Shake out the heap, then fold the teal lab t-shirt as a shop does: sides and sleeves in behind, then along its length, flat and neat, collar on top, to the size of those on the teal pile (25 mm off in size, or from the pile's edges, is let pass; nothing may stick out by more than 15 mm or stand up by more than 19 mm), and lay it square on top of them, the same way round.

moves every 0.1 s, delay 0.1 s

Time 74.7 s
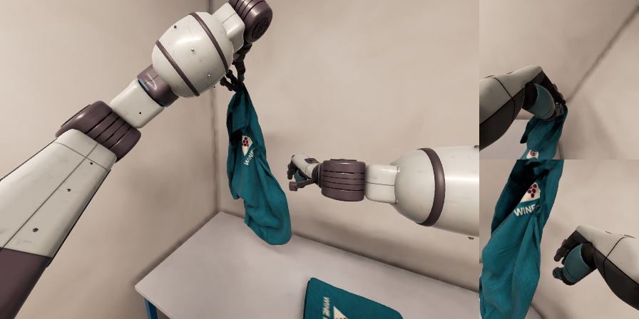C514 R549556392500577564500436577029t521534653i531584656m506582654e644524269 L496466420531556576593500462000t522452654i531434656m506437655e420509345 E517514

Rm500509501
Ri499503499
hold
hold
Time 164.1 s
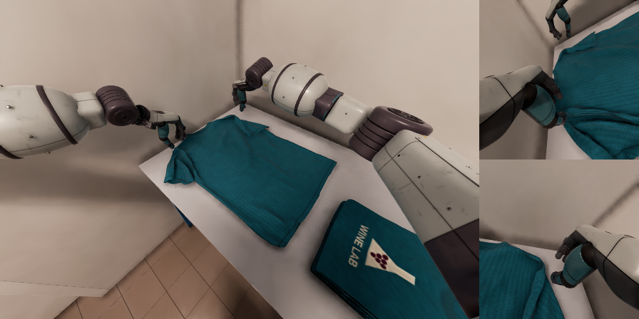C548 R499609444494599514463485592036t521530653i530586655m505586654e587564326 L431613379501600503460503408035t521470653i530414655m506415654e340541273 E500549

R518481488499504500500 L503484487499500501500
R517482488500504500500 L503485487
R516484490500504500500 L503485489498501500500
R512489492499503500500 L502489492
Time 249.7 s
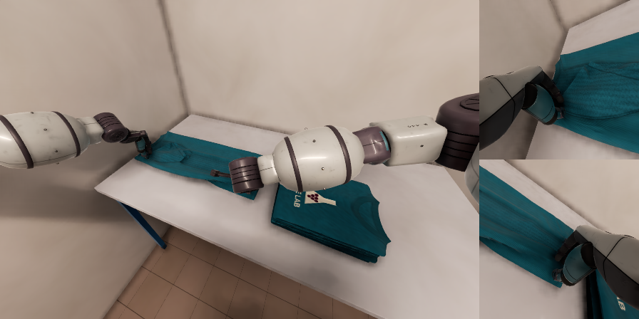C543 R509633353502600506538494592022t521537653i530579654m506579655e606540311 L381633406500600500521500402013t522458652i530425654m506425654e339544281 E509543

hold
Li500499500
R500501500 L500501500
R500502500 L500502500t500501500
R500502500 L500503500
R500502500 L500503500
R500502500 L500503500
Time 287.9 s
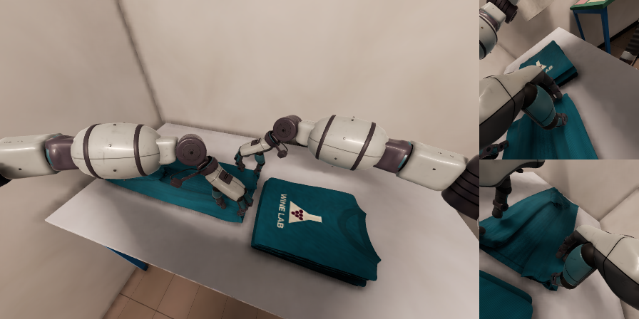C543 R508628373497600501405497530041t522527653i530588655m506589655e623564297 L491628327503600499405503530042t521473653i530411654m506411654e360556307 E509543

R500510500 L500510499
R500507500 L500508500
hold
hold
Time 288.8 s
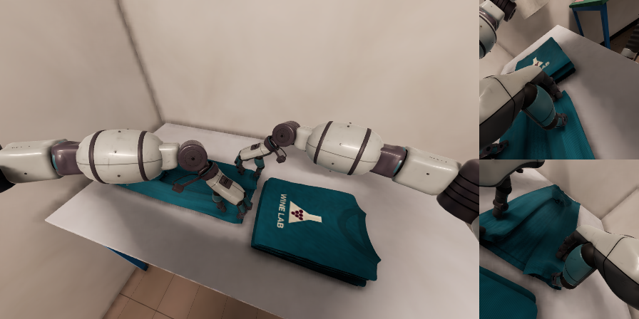C543 R508633373497600501405497530041t522527653i530588655m506589655e623567296 L491633327503600499405503530042t521473653i530411654m506411654e361558307 E509543

R500504500 L500504500m500500501
R500505500 L500504500
R500504500 L500503500
R500504500 L500503500
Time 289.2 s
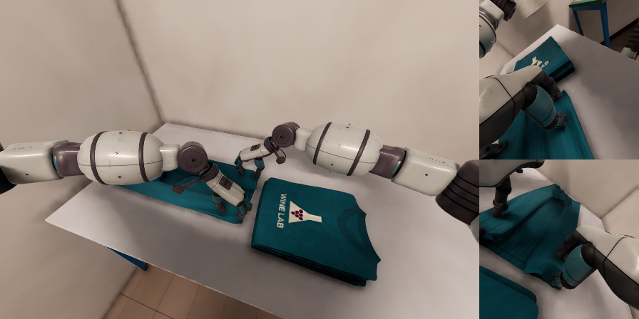C543 R508634374497600501405497530041t521527653i530588655m506589655e622567296 L491634327503600499405503530042t521473653i530411654m506411655e361559307 E509543

L500504500m500499499
Rt500499500
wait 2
Rt500503501i500496500m500496500 Lt500497500i500503500m500502500
Rt500504500i500494500m500495500 Lt500496500i500504500m500504500
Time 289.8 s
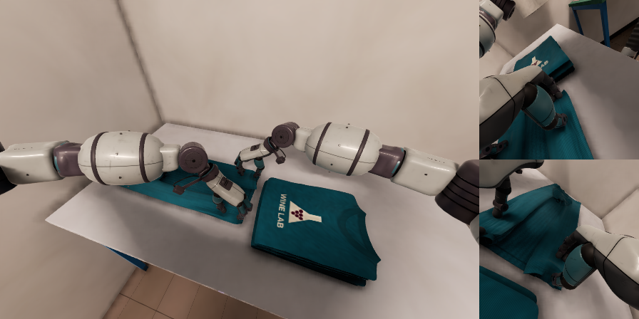C542 R508634374497600501405497530041t521527653i530588655m506589655e622567297 L491635327502600499405502530042t521473653i530411654m506411654e361559307 E509543

Rt500504500m500495500 Li500504500
Rt500506500i500494500m500495500 L500504501t501496500i500505500m500504501
Ri500494500m500495500 Lt501496500i500505500m500504501
Ri500494500m500495500 Li500505500m500504500
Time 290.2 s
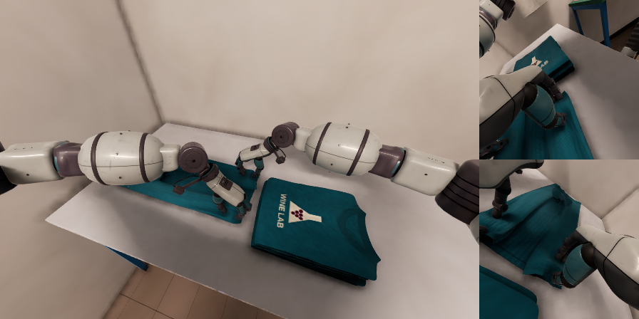C542 R508634374497600501405497530031t521531653i530582655m506582655e622567297 L491635327502600499405502530035t521471653i530416655m506415654e361559307 E509543

Rt501505500i500493500m500495500 L500503500t500496500i500505500m500505500
Rt501506500i500493500m500495500 Lt500496500i500505500m500505500
Ri500493500m500494500 Lt500496500i500505500
Rt500506500i500492500m500494500 L500504501t501495500i500505500m500505500
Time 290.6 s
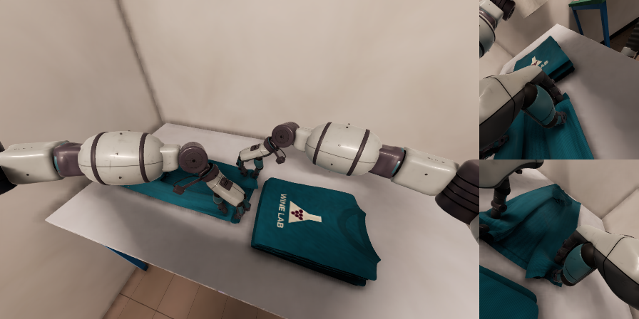C542 R508634374497600501405497530020t521535654i530574655m506577655e622567297 L491635327502600499405502530026t521468653i530422655m506421654e361559307 E509543

Rt500506499i500492499m500494499 Lt501495500i500505500m500505500
Rt500507500i500491499m500494500 Lt500495500i500505500m500505500
Rt500506500i500492499m500494500 Lt500494500i500506500m500505500
Rt500505500i500494499m500495500 L500503500t500494500i500506500m500505500
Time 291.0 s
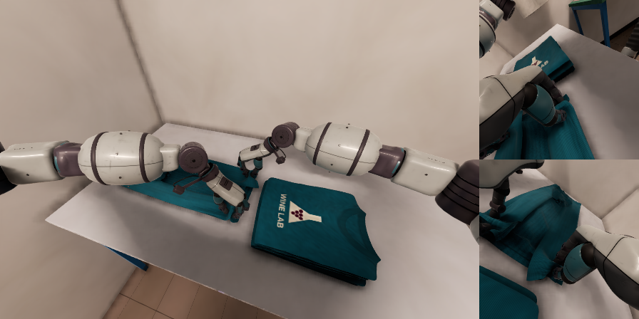C542 R508634374497600501405497530007t521541654i530566655m506570655e622567297 L491635327502600499405503530017t521464653i530428655m506426654e361559307 E509543

R500505500t500502499m500494499 Lt500494500i500506500m500505500
Ri500496499m500494499 Lt501494500i500506500m500505500
Rm500494499 L500504501t501493499i500507499m500505500
R501504501t501511498i500494498m500498498 Lt501498499i500507499m500505500
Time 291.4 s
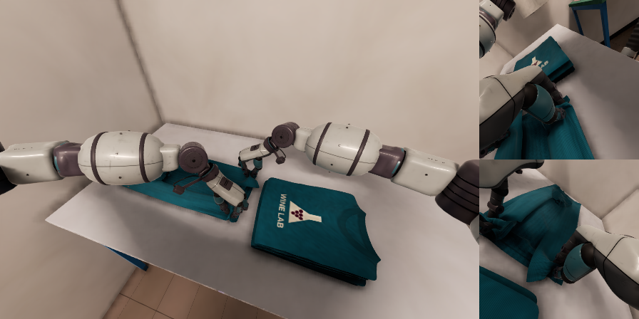C542 R508634374497600501405497530003t521540654i530563655m506565655e622567297 L491634327502600499405503530008t521460654i530433656m506431655e361559307 E509543

R501504501t503524493i499486494m500494496 Lm500506499
Rt504536486i498479490m501490494 Li500503499m500506499
Rt505538484i498476488m501489494 Lt501491498i500506498m500502499
R500504500 Lt502478494i499514495m501505497
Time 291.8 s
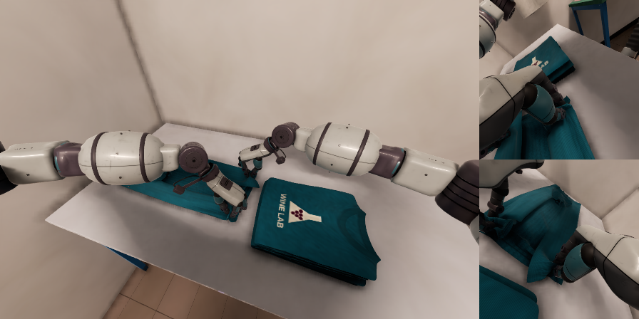C542 R508634374497600501405497530000t521543653i531563655m506564654e622567297 L491635327503600499405503530005t521461654i530436655m505436655e361559307 E509543

Lt504466488i499522490m501509495
Ri498475488 Lt504463485i498525488m501511494
R500504501 Lt505463485
Ri498474488
R500505501m500489494 Lm501511495
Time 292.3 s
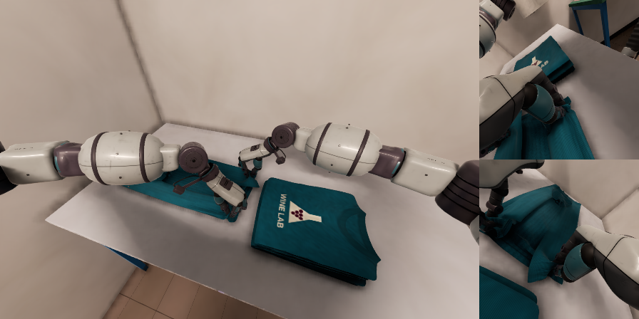C542 R508634374497600501405497530000t521545653i531563655m506564654e622567297 L491635327502600499405503530000t521458653i530438655m505437654e361559307 E509543

Lt504463484
R501504500m501490495
Rt505536484 L500504500
hold
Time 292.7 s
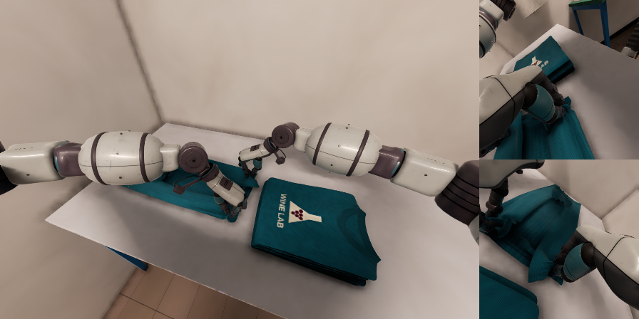C542 R508634373497600501405497530000t521545653i531562655m506561653e622568297 L491635327502600499405503530000t521458653i530438655m505438654e361559307 E509543

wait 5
R501505501
hold
hold
hold
hold
R501502501 L500501500
R501498501 L500498500
R501494501 L500493500
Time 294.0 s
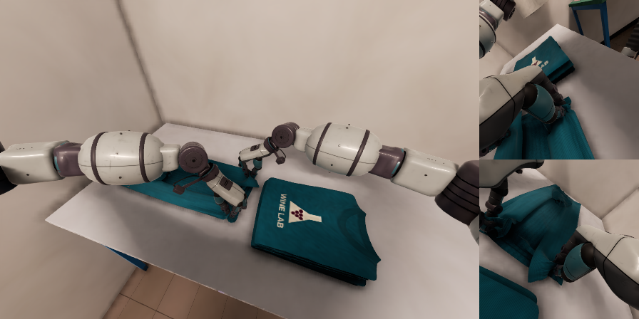C542 R508634373497600501405497530000t521545653i531562655m507561653e622568296 L491634327502600499405503530000t521458653i531438655m505438654e361559307 E509543

R501489500 L500488500m502511494
R501485500 L500484500
R501482500500500501500 L501483499501499501500
R503482500501500503500 L502483499501499503500
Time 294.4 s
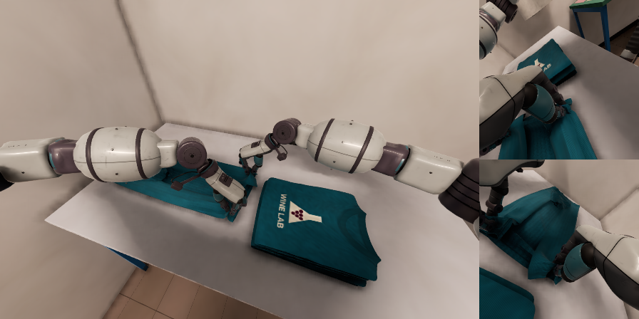C543 R509629373497600501405496530000t521545653i531562655m507561653e623566296 L491629327502600499405503530000t521457653i531438655m504438654e360557307 E509543

R505483500501500504500 L504484498501500505500
R506486500501500504500e509496494 L505484499501500505500e508487509
R504487500501500504500 L505486498501500505500
R502489500501500503500 L502489499501500504500
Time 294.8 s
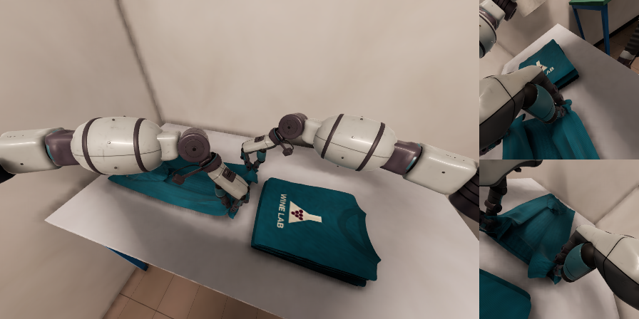C543 R510623373492600503405491529000t521545653i531562655m507561653e626564294 L492622326496600501404496529000t521457653i531438655m504438654e362553309 E509543

R502492500500500502500 L501493499501500503500
R501496500500500501500 L501496500
hold
hold
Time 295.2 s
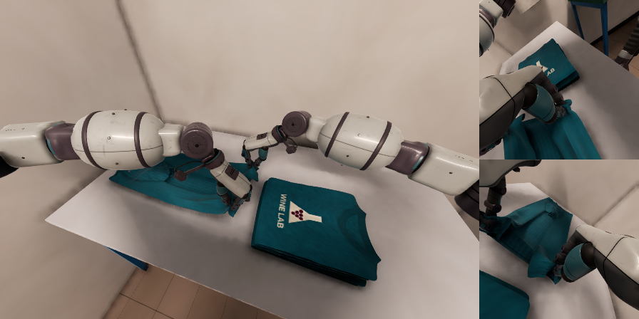C543 R511620373489599503405488529000t521545653i531562655m507561653e628564293 L493620326493600502405493529000t521457653i531438655m504438654e364551311 E509543

hold
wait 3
R503497499 L502496499
R505492498500500501500 L505492498500500501500
R509487498501500502500 L509487497501500503500
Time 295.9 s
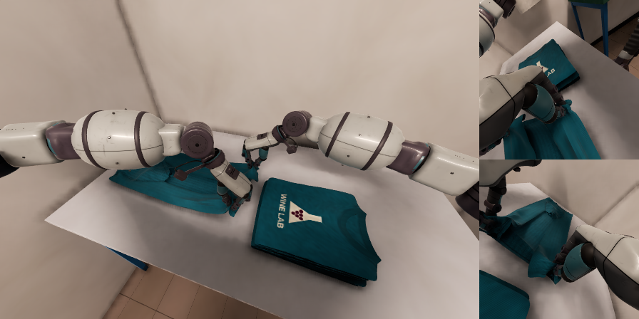C543 R511619373489599503405488530000t521545653i531562655m507561653e628564292 L494619326493600502405493529000t521457653i531438655m504438654e365551311 E509543

R511484497501500502500 L512484496501501503500
R513481496501500502500 L513480496501501504500
R514478495500500503500 L514479495501500504500e516485514
R514477495500500503500 L515478495501500504500e518482515
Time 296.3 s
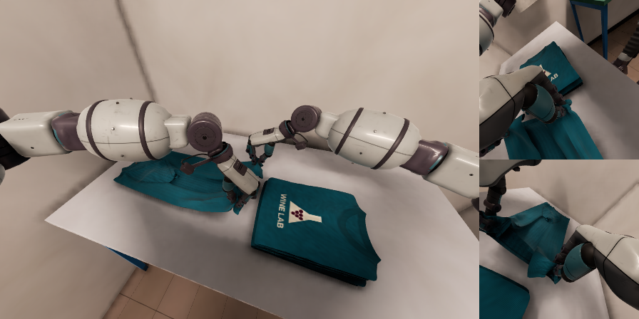C543 R515612372486599505406485529000t521545653i531562655m507561653e632563289 L498612324488599503405487530000t521457653i531438655m504438654e369547316 E509543

R515478495501500503500 L515478495501500504500
R514479495501500503500e512491489 L515478495501500504500
R516478496 L516478496501500504500
R517480495500500502500 L517480495501501503500
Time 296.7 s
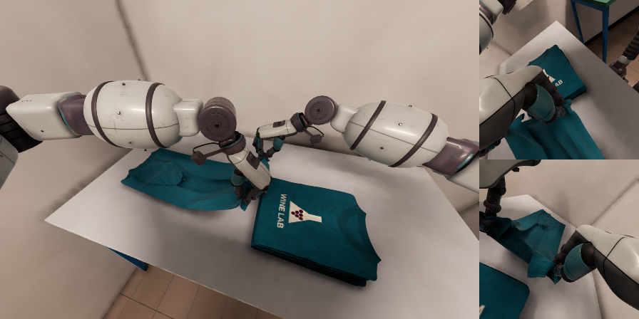C543 R521603370482598506406481529000t521545653i531562655m507561653e637560284 L504603322483598505406482529000t521457653i531438655m504438654e377541322 E509543

R519483494500500502500 L519482495501500502500
R520484494 L520484493
R520483494500500501500 L521483493500500501500e521486511
R520484494500500501500 L520483494500500501500
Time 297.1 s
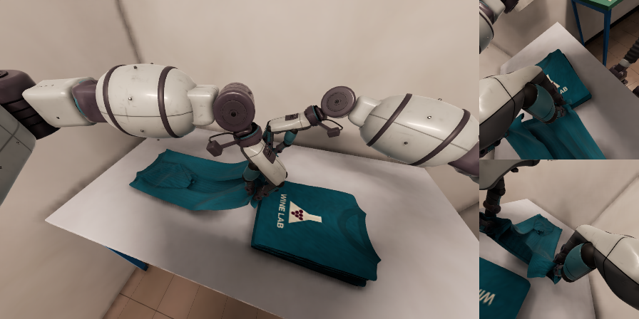C543 R529595367480598506407479529000t521545653i531562655m507561653e642557278 L512595320480598506407479529000t521457653i531438655m504438654e386536327 E509543

R520483494500500502500 L520483494501500501500
R521485493 L520485493501500502500
R521484494500500501500 L521484494
R519485494501500501500 L519485495500500501500
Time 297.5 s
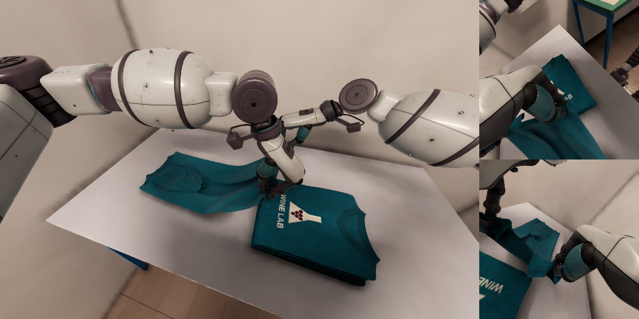C543 R538589365478597507407477529000t521545653i531562655m507561653e647556272 L520589318478597507407477529000t521457653i531438655m504438654e395531332 E509543

R516487495 L517487495500500501500e519489507
R512489496500500501500e506495493 L513489496e516489504
R509493497e505494493 L509492497
R505492500e503492495
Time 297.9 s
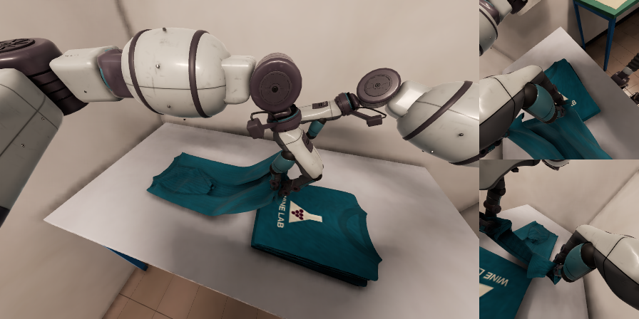C543 R544583362476597507408475529000t521545653i531562655m507561653e650554267 L526583315477597507407476529000t521457653i531438655m504438654e403526334 E509543

L501501499
hold
hold
hold
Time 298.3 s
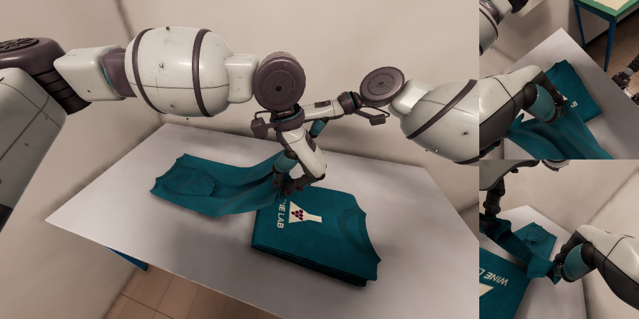C543 R545583363476597507408475529000t521545653i531562655m507561653e651553266 L527583315477597507407476529000t521457653i531438655m504438654e405525335 E509543

hold
hold
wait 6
R495499501500500499500 L495499501
R489497503500500498500 L489497503500500499500
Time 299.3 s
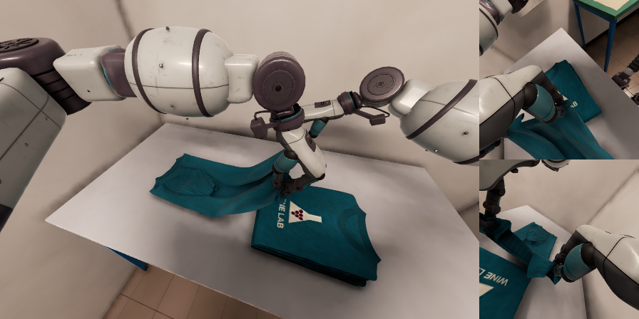C543 R544583363476597507408475529000t521545653i531562655m507561653e651553266 L527583315477597507407476529000t521457653i531438655m504438654e405525335 E509543

R482495506499500497500 L481495505499500497500
R476494508499500496500 L476494507499500496500
R471493509499500495500e483489526 L471493509499500496500e464505486
R469492509499499495500e481487528 L470492510498500496500e462505482
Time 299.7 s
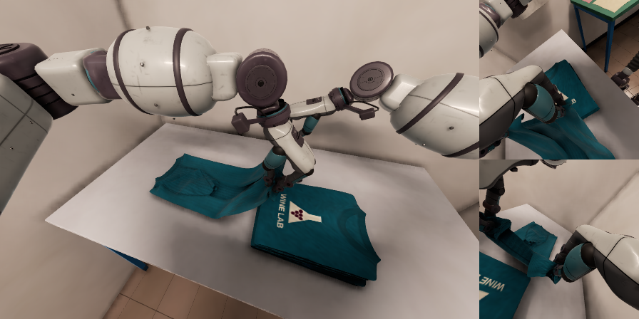C543 R538581365480598506407479530000t521545653i531562655m507561653e647551273 L521581317480598506407479529000t521457653i531438655m504438654e396527331 E509543

R469491509499499495500e479487529 L469492510498500495500e461507479
R469492509498500495500e477488529 L469493510498500495500
R468494510498500495500e476488528 L468495509498500496500
R467496510499500495500e475488527 L468496510499500496500
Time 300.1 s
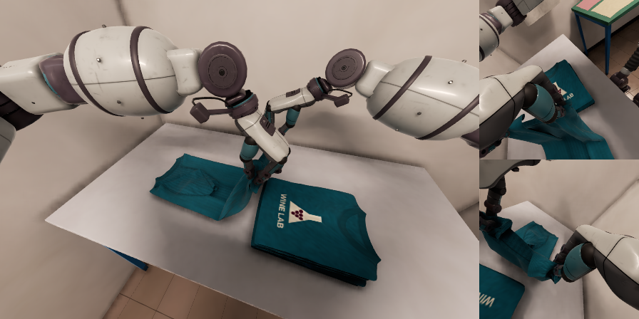C543 R526578368487599504405486529000t521545653i531562655m507561653e639546284 L508578321487599504406487530000t521457653i531438655m504438654e380530323 E509543

R468499510499500495500e475489526 L468499510499500496500
R468500510499500495500e474490525 L468500510498499496500
R468500510499500495500e473490524 L468500510498499496500
R467499510499500496500e470490524 L468499511499500495500
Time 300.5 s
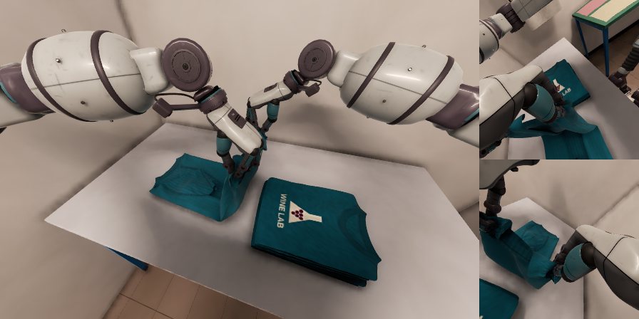C543 R513577372494600501405494529000t521545653i531562655m507561653e628541296 L495577325493600502405493530000t521457653i531438655m504438654e366534313 E509543

R468502510499500496500e470492523 L468503510498500495500
R468504510499500495500e469492522 L468504510498500496500
R469507510499500495500e470494520 L469507510498500496500
R469506511500500496500e469494519 L470508511499500496500
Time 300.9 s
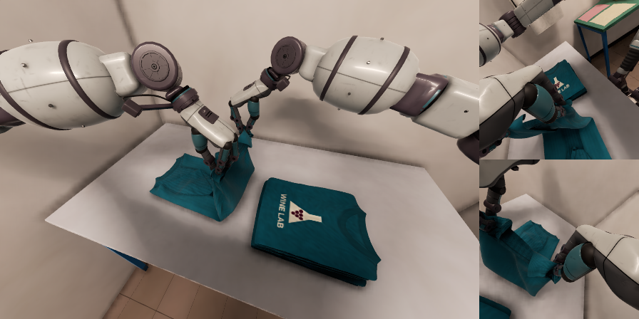C543 R500578376501600499404501529000t521545653i531562655m507561653e616538305 L482578329501600500405501530000t521457653i531438655m504438654e354538302 E509543

R470510510499500496500e467496519 L470510510499500496500
R469509510499500496500 L470510510499500497500
R470511510499500496500 L470511510498500497500
R471513510499500495500 L470513510499500496500
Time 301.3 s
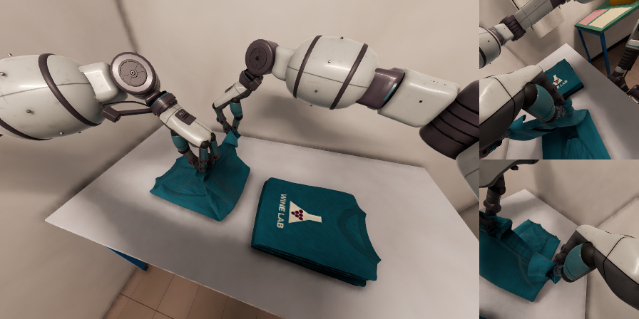C543 R487582381507600497405507529000t521545653i531562655m507561653e602536313 L470581333507600498405507530000t521457653i531438655m504438654e346541292 E509543

R472515510499500495500 L472515510499500496500
R472515510499500495500e465497513 L473516509499500497500
R475516508499500495500 L475516508499500497500
R479514507500500496500 L478514507
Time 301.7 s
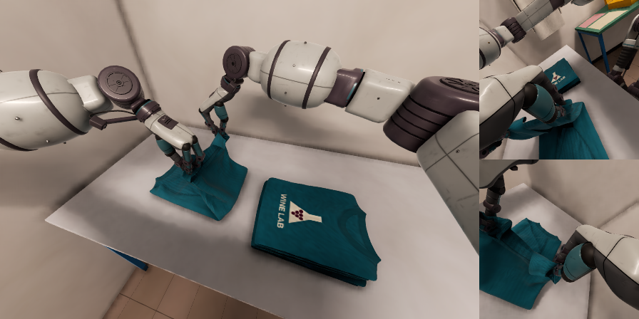C543 R476587385514599495405514529000t521545653i531562655m507561653e588536319 L459587337512599496405513530000t521457653i531438655m504438654e341544283 E509543

R483511506500500497500 L483511506499500498500
R488508505500500498500 L489508504
R494505503 L494504502
hold
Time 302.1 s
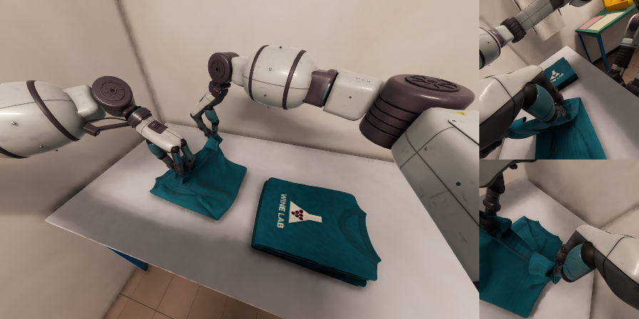C543 R468592387518598494406519529000t521545653i531562655m507561653e577537322 L451592340516599495406516530000t521457653i531438655m504438654e338546279 E509543

hold
R500499499
hold
hold
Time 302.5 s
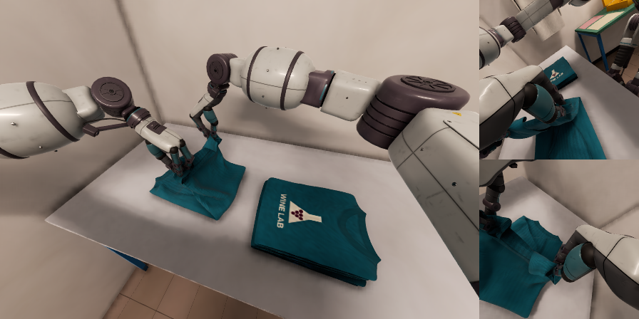C543 R468593387519598494406519529000t521545653i531562655m507561653e577537323 L451592340515599495406516530000t521457653i531438655m504438654e338546279 E509543

hold
R500500500
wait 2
L500500500500500499500
hold
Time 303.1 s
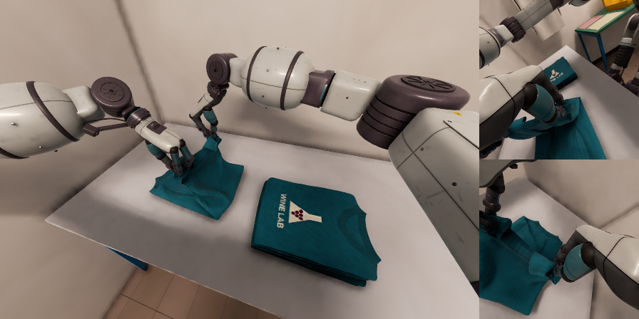C543 R468593387519598494406519529000t521545653i531562655m507561653e577537322 L451592340515599495406516530000t521457653i531438655m504438654e338546279 E509543

hold
hold
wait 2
R496503501500500499500 L497504501
R492507503499500498500 L493508503500500499500
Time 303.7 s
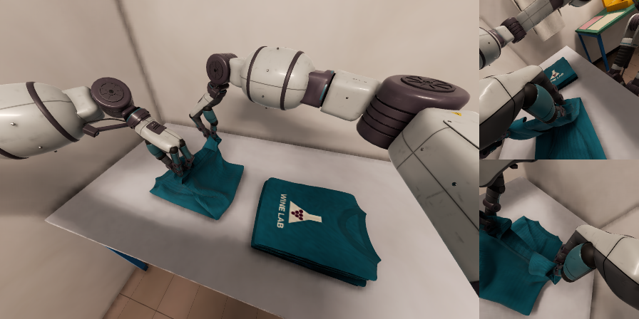C543 R468593387519598494406519529000t521545653i531562655m507561653e577537323 L451592340516599495406517530000t521457653i531438655m504438654e338546278 E509543

R487513504499500496500 L487513504499499497500e496499492
R484516506499500496500 L483516505498499496500
R481519506499500495500 L481519506499500496500
R480521507499500495500e465503506 L480521507499500496500
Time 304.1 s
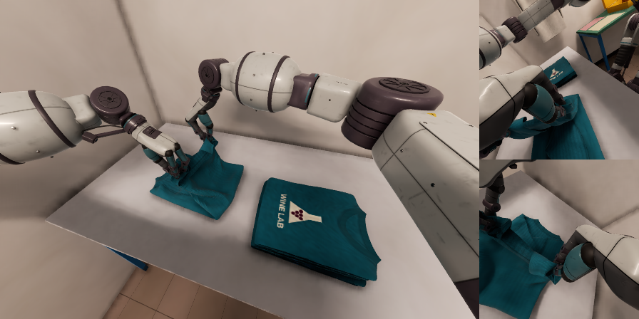C543 R463598389523597492407524529000t521545653i531562655m507561653e569538324 L445598342520598494407521529000t521457653i531438655m504438654e337546276 E509543

R479522508499500494500 L480522508499500495500
R479521508499501494500 L480522507498500495500
R480523506499500495500 L481523506498500495500
R483525506499500495500 L483525506499500496500
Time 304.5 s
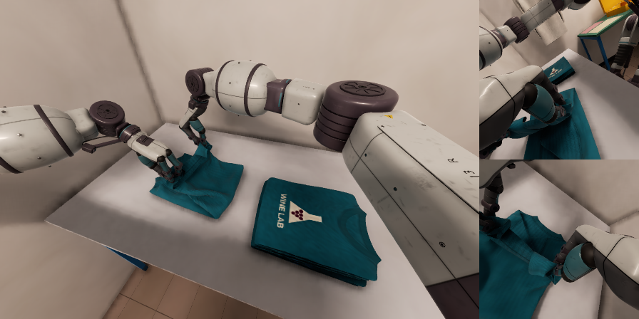C543 R454607392531595490410533528000t521545653i531562655m507561653e554540326 L438607345527596492408528529000t521457653i531438655m504438654e335548273 E509543

R484526506499500495500 L484526506499500496500
R484526506499500495500 L485525506499500495500
R485524506499500495500 L485524505499499495500
R486521505499500495500e467516494 L486522504499499496500e502503501
